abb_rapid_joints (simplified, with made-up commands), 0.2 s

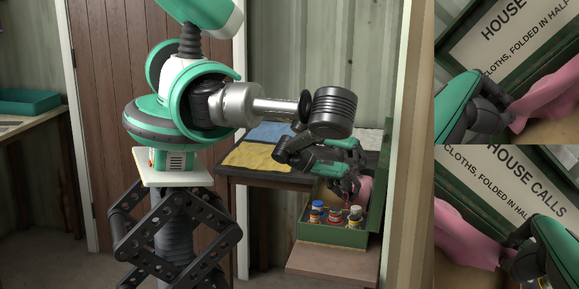R joints 106 46 -136 136 -164 102 -47, 428 -223 848, 35 -24 -91, 79 -45 42, 0, tips 14 39 122, 24 49 125, 6 54 122, -10 42 56, -22 42 51. L joints 63 32 -80 103 15 -39 50, 539 -69 850, 35 -25 -90, -68 60 -42, 0, tips 15 -38 124, 25 -51 126, 3 -53 125, -10 -43 56, -22 -42 51. Torso joints 235. Base. Camera -241 -1381 1487, 24 91 -34, 96 -26 -3
T_ROB_R: MoveAbsJ [105.7,46.3,-135.7,135.7,-163.9,101.8,-47.2], v10, fine, tool0;
T_ROB_R: g_MoveTo 0.0;
T_ROB_R: Set_thumb [13.7,39.3,122.0];
T_ROB_R: Set_index [23.9,49.3,125.4];
T_ROB_R: Set_middle [5.6,53.8,122.0];
T_ROB_R: Set_ring [-9.8,42.5,55.9];
T_ROB_R: Set_little [-21.7,41.7,50.8];
T_ROB_L: MoveAbsJ [63.4,31.6,-79.8,103.0,14.9,-38.7,50.3], v10, fine, tool0;
T_ROB_L: g_MoveTo 0.0;
T_ROB_L: Set_thumb [14.5,-38.4,123.9];
T_ROB_L: Set_index [24.7,-50.8,125.9];
T_ROB_L: Set_middle [3.0,-53.1,125.0];
T_ROB_L: Set_ring [-10.2,-42.7,55.7];
T_ROB_L: Set_little [-21.8,-41.7,51.0];
Set_torso [235.4];
Set_base [0.0,0.0,0.0];

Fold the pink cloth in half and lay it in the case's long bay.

T_ROB_R: MoveAbsJ [104.2,45.0,-135.5,135.9,-164.0,103.4,-45.9], v50, fine, tool0;
T_ROB_R: Set_thumb [18.9,64.4,110.0];
T_ROB_R: Set_index [18.2,31.6,117.1];
T_ROB_R: Set_middle [5.6,47.0,118.7];
T_ROB_R: Set_ring [-9.9,42.6,55.8];
T_ROB_R: Set_little [-21.0,40.8,51.5];
T_ROB_L: MoveAbsJ [62.2,33.2,-79.6,104.7,13.7,-38.7,50.8], v60, fine, tool0;
T_ROB_L: g_MoveTo 0.5;
T_ROB_L: Set_thumb [18.8,-69.1,108.6];
T_ROB_L: Set_index [18.5,-32.9,117.6];
T_ROB_L: Set_middle [5.1,-38.7,117.1];
T_ROB_L: Set_ring [-10.5,-42.3,55.9];
T_ROB_L: Set_little [-21.2,-41.4,51.3];
